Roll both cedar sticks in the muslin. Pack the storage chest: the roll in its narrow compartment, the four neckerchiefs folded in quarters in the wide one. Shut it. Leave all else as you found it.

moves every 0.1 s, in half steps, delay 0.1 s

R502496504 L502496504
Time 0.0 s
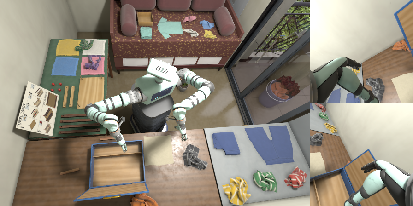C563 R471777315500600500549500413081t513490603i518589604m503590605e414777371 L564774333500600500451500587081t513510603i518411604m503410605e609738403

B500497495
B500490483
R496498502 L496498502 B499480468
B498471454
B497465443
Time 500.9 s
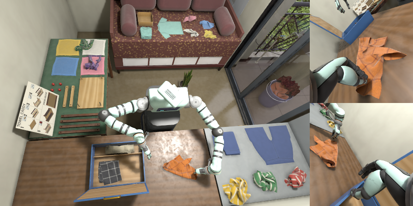C563 R515842310509598485550482416040t512513604i518566606m503566605e433797371 L622883284499600500598501519000t511464605i518459605m503458606e658829356

Lt502497499m500502499
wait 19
L502500502500502500500t501500499i500498500m500499499
L504504500500504500500t501506500i501492501m500493500
L504508498498506502500t501513500i501484502m500490500
L506510498498506502500t501513500i501485501m500487500
L508512498500506500500t501510500i500487500
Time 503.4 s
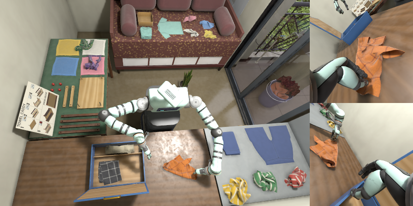C563 R515842310509598485550482415040t512513604i518566606m503566605e433797371 L623884283498600499599502515009t512472605i519451607m503450606e656831356

L508512498500508500500t501504500i499494498
L506510498500508500500i499497498
L506512500500506500500
L504512502498504500500e479518489
L502512502e480520495
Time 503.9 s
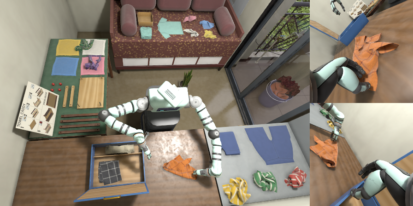C563 R515842310509598485550482416040t512513604i518566606m503566605e433797371 L625889282498600500600502508023t513479605i518443605m503443605e651834353

L502512504500500500500e482514493
L500508504e484510493
L500504504
L500502504
hold
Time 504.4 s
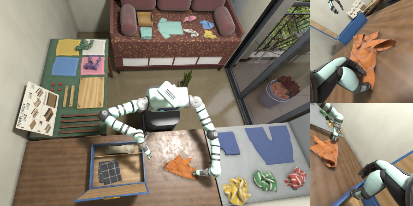C563 R515842310509598485550482415040t512513604i518566606m503566605e433797371 L625892282498600500600502508023t513479605i518443605m503443605e649836353

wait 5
L500496506
hold
L500496504
hold
hold
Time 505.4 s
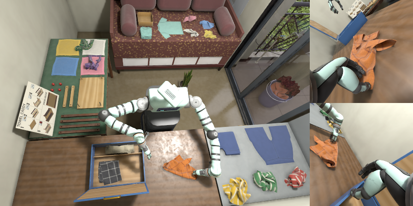C563 R515842310509598485550482416040t512513604i518566606m503566605e433797371 L625892282498600500600502508023t513479605i518443605m503443605e649837353

L500500504
L500502504
L500504504
L500504504
hold
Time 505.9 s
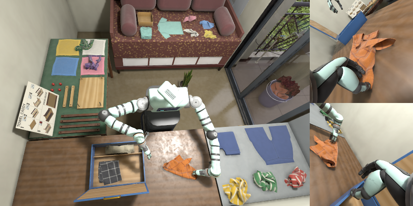C563 R515842310509598485550482416040t512513604i518566606m503566605e433797371 L625893282498600500600502508024t513479605i518443605m503443605e648837352

hold
hold
L500500504
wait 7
Lt501500500
L500502504
hold
hold
L500500504t500495500i500504500m500505500
L498500504
Lt500495500i500504500m500505500
